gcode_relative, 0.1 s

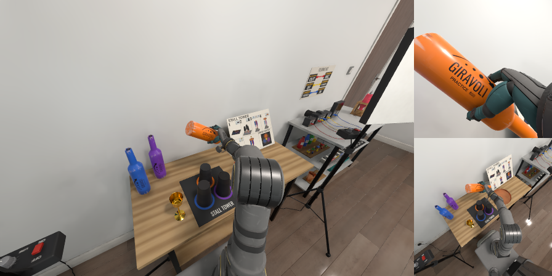R 552 -181 308, 79 40 -46, 61 -48 63, 64, tips 10 1 104, 18 79 107, 4 77 105. Base. Camera 18 117 706, 73 -39 -56, -47 -88 0

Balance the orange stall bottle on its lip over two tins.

G91 G1 X-3.8 Y5.1 Z1.8 A5.7 B0.0 C0.5 S49.2
